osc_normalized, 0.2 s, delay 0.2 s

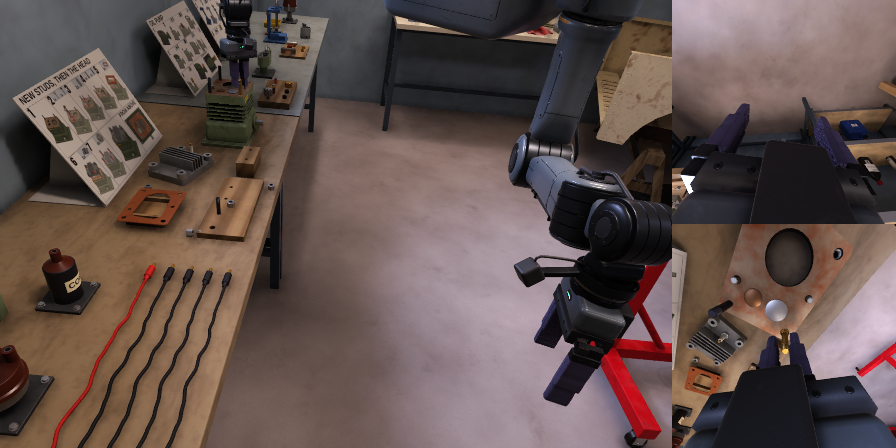R 42 -658 202, 0 0 -100, -99 13 0, 18. L 361 441 193, 13 -4 -99, 87 48 9, 94. Base. Camera 881 488 673, -63 -54 -57, -69 72 8

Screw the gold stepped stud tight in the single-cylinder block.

[-0.003, 0.001, 0.000, 0.000, 0.001, 0.184, 0.50, 0.000, 0.000, 0.000, 0.000, 0.000, 0.000, -1.00, 0.000, 0.000, 0.000]
